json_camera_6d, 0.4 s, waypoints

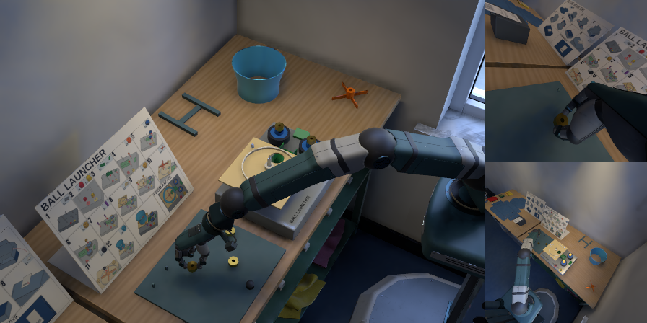R -133 270 1596, -1 78 62, -100 -1 1, 11, tips 15 28 124, 16 64 125, 6 43 72. Base. Camera 2249, 0 -68 -74
{"arm": {"position": [-0.133, 0.270, 1.596], "rotation": [-0.013, 0.625, -0.781, -1.000, -0.014, 0.005], "gripper": 0.011, "thumb": [0.015, 0.028, 0.124], "index": [0.016, 0.064, 0.125], "middle": [0.006, 0.043, 0.072]}, "base": [0.000, 0.000, 0.000]}

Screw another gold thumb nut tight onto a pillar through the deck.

{"arm": {"position": [-0.103, 0.185, 1.607], "rotation": [-0.094, 0.620, -0.779, -0.995, -0.074, 0.062], "gripper": 0.000, "thumb": [0.016, 0.040, 0.121], "index": [0.017, 0.053, 0.122], "middle": [0.006, 0.043, 0.067]}, "base": [0.000, 0.000, 0.000]}
